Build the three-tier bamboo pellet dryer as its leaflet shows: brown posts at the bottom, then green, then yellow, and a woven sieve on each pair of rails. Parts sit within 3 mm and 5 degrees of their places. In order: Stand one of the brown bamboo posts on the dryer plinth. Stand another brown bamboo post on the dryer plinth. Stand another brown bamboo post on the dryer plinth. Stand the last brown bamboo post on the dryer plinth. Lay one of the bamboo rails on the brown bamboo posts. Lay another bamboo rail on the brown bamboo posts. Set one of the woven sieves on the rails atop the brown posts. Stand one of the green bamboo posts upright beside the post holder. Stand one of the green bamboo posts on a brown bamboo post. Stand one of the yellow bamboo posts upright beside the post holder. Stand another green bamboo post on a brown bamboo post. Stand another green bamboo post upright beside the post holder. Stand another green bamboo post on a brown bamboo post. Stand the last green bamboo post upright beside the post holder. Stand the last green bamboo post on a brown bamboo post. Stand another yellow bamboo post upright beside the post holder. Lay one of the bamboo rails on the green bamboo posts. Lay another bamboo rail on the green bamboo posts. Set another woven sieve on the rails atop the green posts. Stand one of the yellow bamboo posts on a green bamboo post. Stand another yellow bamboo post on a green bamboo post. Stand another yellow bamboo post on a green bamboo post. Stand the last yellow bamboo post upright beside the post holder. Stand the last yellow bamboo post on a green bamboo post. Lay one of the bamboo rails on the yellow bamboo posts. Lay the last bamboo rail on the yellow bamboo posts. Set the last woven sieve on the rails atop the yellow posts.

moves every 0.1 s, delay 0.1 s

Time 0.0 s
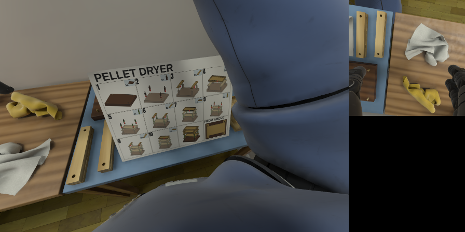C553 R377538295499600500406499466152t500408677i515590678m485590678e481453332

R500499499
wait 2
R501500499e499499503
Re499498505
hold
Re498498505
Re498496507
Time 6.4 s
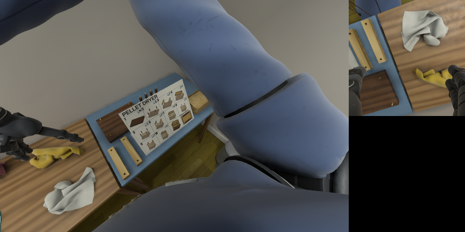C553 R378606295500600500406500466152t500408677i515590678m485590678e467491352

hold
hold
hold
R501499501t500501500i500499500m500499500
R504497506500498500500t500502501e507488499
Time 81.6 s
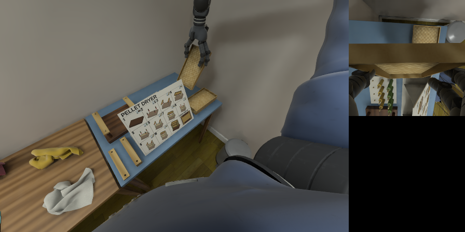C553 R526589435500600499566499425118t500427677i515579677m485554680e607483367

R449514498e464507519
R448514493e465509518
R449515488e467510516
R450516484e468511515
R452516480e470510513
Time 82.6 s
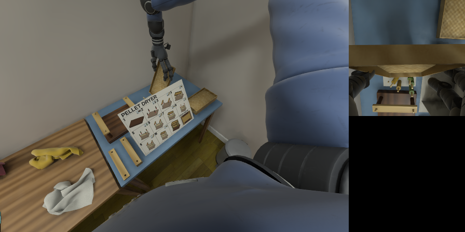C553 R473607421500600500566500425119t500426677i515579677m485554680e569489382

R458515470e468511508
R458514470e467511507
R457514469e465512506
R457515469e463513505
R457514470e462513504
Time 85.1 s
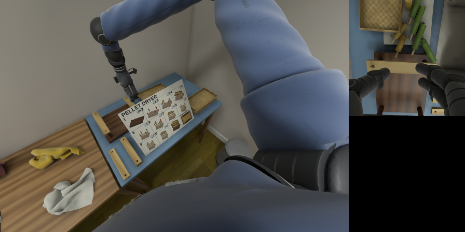C553 R428625389500600499567499426049t500457677i515525678m485533678e529500386

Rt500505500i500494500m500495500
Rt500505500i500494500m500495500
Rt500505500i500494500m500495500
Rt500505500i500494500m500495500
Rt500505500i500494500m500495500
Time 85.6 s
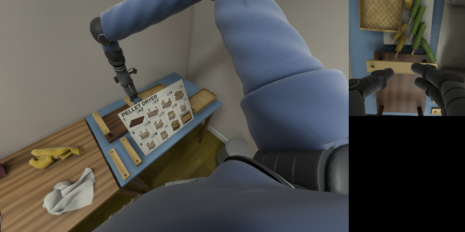C553 R428625389500600499567499426034t500464677i515516678m485526678e529500386

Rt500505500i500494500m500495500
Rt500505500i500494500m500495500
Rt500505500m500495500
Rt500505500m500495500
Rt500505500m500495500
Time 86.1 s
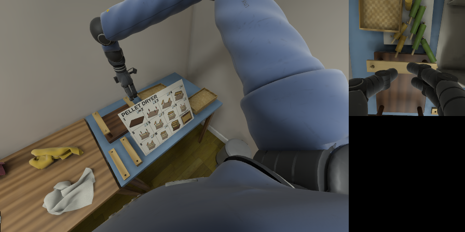C553 R428625389500600499567499426021t500471677i515509679m485520678e529500386

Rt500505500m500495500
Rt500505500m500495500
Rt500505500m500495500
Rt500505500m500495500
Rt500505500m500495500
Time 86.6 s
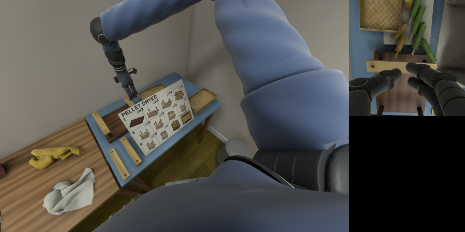C553 R428625389500600499567499426009t500478677i515507678m485513678e529500386

R500499500t500501500i500510500m500506500
R504500507t500491500i500518500m500516500
R509501517499500499500t500501500i500507500m500506500
R516503529498501499500t500494500i500509500m500509500e507503502
R521505539497501499500t500498500i500503500
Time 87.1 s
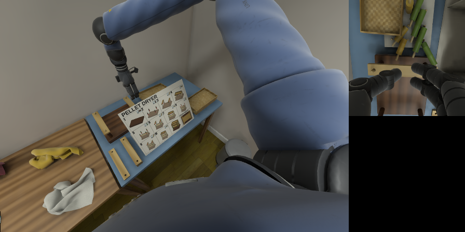C553 R430626393501600498567498426019t500478677i515519678m485519678e530501386

R523504544497500499500t500488500i500512500m500513500
R523505544497500499500t500498500i500502500m500503500
R524505545498501498500t500492500i500509500m500508500
R524505546498501498500t500498500i500503500m500502500
R524505546498501498500t500489500i500512500m500511500
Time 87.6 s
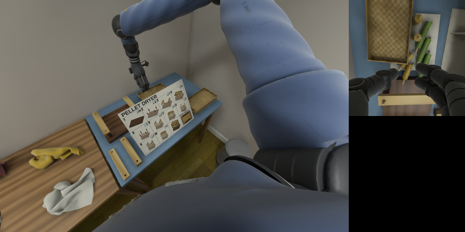C553 R442629417503600492566492425031t500472677i515526679m485526678e535504388

R524506545498501498500t500483500i500517500m500517500
R524510543498501498500t500476500i500524500m500524500e489512502
R524515542t500473500i500527500m500527500
R522523537499500499500t500472500i500528500m500528500
R520530529t500475500i500528499m500524500
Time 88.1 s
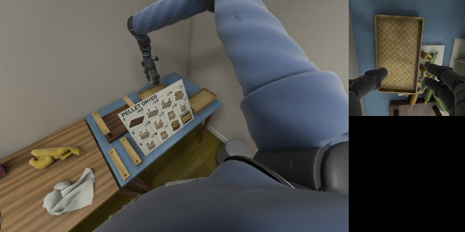C553 R455635442505599486564486425082t500447677i515551679m485551679e533510389

R515529520t500472499i500525499m500528499
R511524512
R505519505i500511499m500514499
R502516500t500498501i500506500
R499508498t500499500
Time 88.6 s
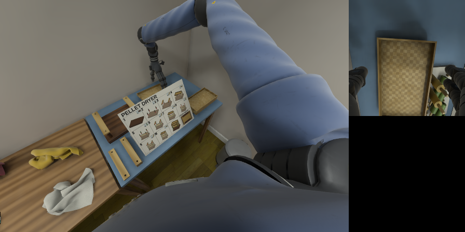C553 R463649453506599485564485425152t500411676i515585678m485587678e530521391

Rt500499500i500501500
hold
R500499499
hold
R500504498
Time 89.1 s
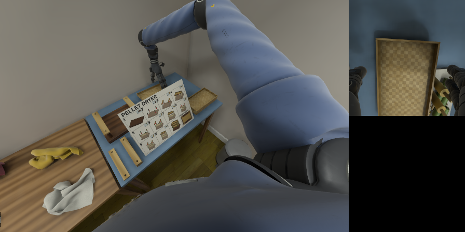C553 R463652453506599486564485425152t500409677i515588678m485589678e530522391

R499510497499501500500e497522503
R500515496e499527504
R501517496e496519502
R500513496e495513501
R499509496t500504500i500496500m500496500
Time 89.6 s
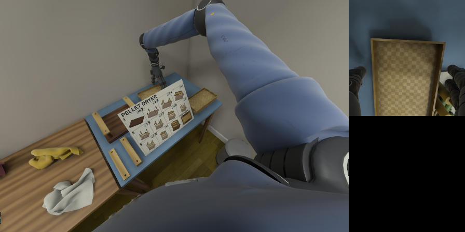C553 R463658452506599485564484424152t500409677i515588678m485589678e531529392

R500504498t500505500i500495500m500495500
R500502498t500505500i500495500m500495500
Rt500504500i500495500m500495500
Rt500503500i500495500m500495500
Rt500503500i500495500m500495500
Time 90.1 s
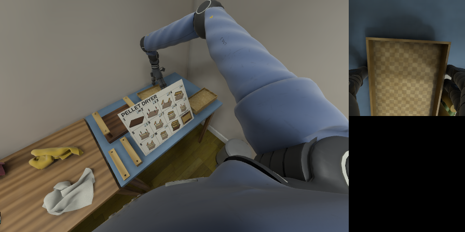C553 R463662451506599485564485424143t500416677i515581678m485582678e531531393

Rt500503500i500496500m500495500
Rt500503500i500495500m500495500
Rt500502501i500498501m500498501
Rt500512503i500492502m500492502
Rt500522504i500485503m500485503
Rt500525504i500482503m500482503
Rt500525503i500480502m500480502
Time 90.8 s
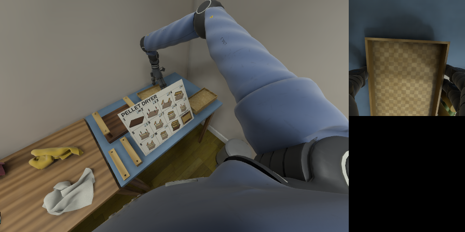C553 R463661451506599485564485424135t500420677i515577679m485577679e531531393

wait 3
R499491500
R498483502
R497474502502499501500
R497466500504499502500
R498457500506499502500
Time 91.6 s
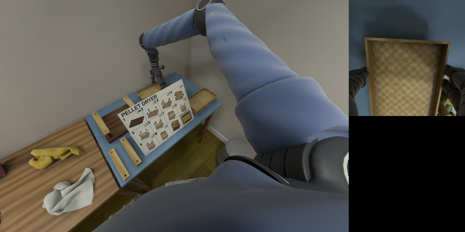C553 R463656452505599486564486425134t500420677i515576678m485577678e532527392

R496451499506499503500
R491452492506499503500
R486459484505499503500
R478471472503499502500
R474483463502499501500e498487496
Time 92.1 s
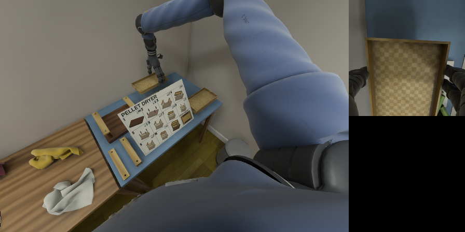C553 R459633450500600498566498425134t500420677i515576678m485577678e543511390

R472493457
R472496456
R472498456
R471499456
R471498456499500500500
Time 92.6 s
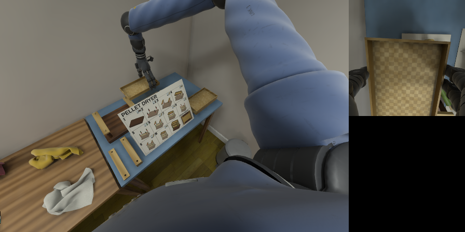C553 R444628428500600500567500425134t500420677i515576678m485577678e540506389

R471498455
R471498455e480501498
R472499456e478500497
R472498456
R471498455
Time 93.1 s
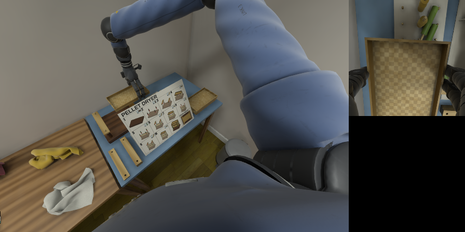C553 R429629404500600500566500425134t500420677i515576678m485577678e530506388

R471498456
R474501460
R479508467
R486516477
R493519488
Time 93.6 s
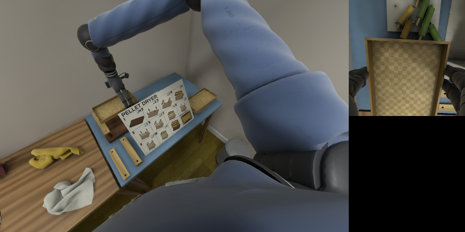C553 R415630383500600500566500425134t500420677i515576678m485577678e517508386

R498516496
R499508498
R499501498
R499498499
hold
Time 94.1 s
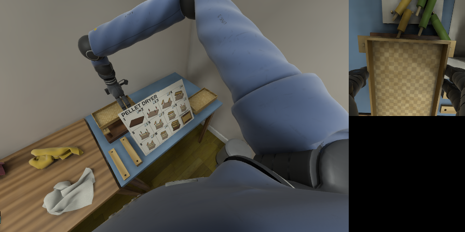C553 R413637380500600499566499425134t500420677i515576678m485577678e515513386

hold
hold
R500499499
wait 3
R499500499e499500500
R500502499500500501500
R500503499
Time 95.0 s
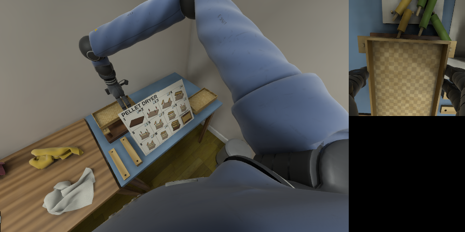C553 R413638380500600499566500425134t500420677i515576678m485577678e515513386

R500503499499500501500
R499502499
R499503499500501501500
R500503499
R500503499
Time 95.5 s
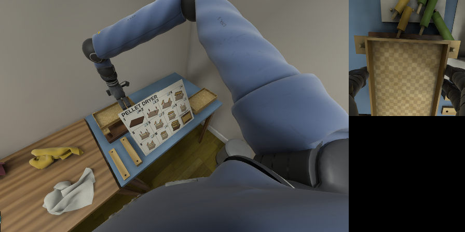C553 R414641380498600499566500425134t500420677i515576678m485577678e516515387

R499502499
R500498499
hold
R499499498
hold
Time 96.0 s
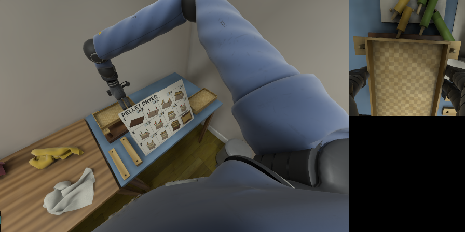C553 R414641380498600499566500425134t500420677i515576678m485577678e516515387

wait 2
Rt500520503i500483502m500483502
R499498499t500508501i500493501m500493501
R499497499t500499500i500501500m500501500
Rt500498500i500502500m500502500
Rt500498500i500503500m500503500
Rt500497500i500504500m500504500
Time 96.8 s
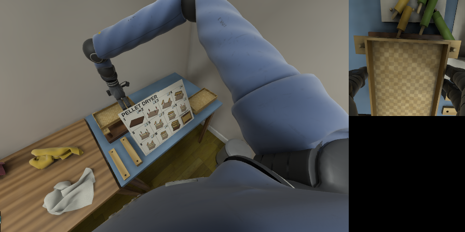C553 R413641380498600498566500425138t500417676i515578678m485578678e516515387

Rt500495501i500508500m500509500
Ri500508500
Rt500495500
hold
hold
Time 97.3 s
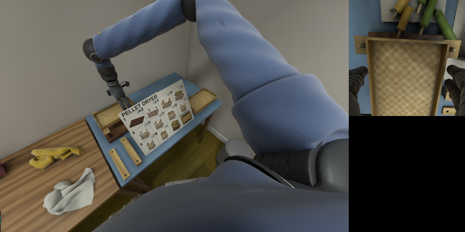C553 R413641380498600498566500425152t500411677i515588678m485588678e516515387

hold
hold
Rt500501500
hold
hold
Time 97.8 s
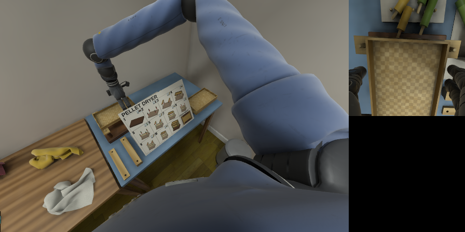C553 R413641380498600498566500425152t500409677i515588678m485588678e516515387

hold
hold
hold
hold
hold
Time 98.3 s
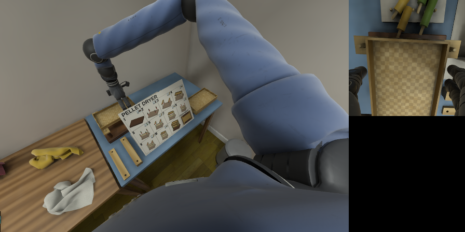C553 R413641380498600498566500425152t500410677i515588678m485588678e516515387

hold
hold
hold
R500489499
R501478499t500504500i500495500m500495500
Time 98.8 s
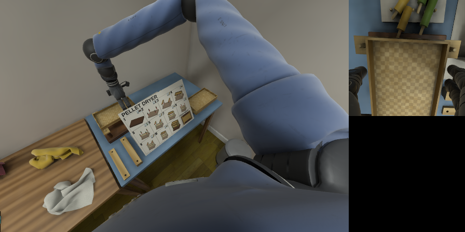C553 R413641380498600498566500425152t500410677i515588678m485588678e516515387

R504470501t500505500i500494500
R509469503499502500500t500509500i500491500m500491500
R521477509497505500500t500511500i500488500m500488500
R533487515496507500500t500510500i500488500m500488500
R541496519495509501500t500507500i500488500m500489500e546503508
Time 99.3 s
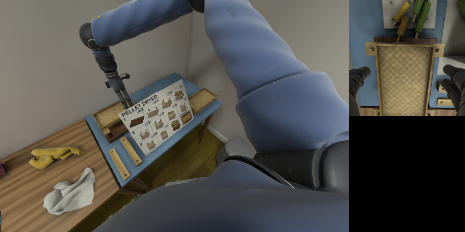C553 R419627383497600497563499422136t500420677i515578678m485578678e524508387

R543502520495510501500t500505500i500488500m500489500
R542508518495509501500t500505500i500488500m500488500
R535515514496508500500t500507500i500488500m500488500
R522525508497505500500t500508500i500488500m500488500
R510535501499503500500t500509500i500488500m500488500
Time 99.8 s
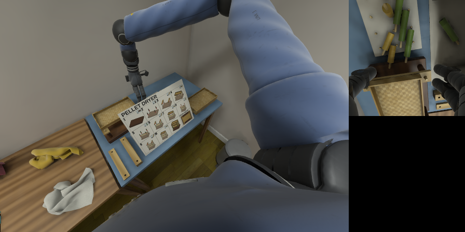C553 R440630393494599489549493413108t500430677i515560678m485561678e548513391

R502540496t500509500i500488500m500488500e496524505
R498540494t500509500i500488500m500488500
R497531495500500500500t500509500i500488500m500488500
R499521496t500510500i500488500m500488500
R499510497t500510500i500488500m500488500
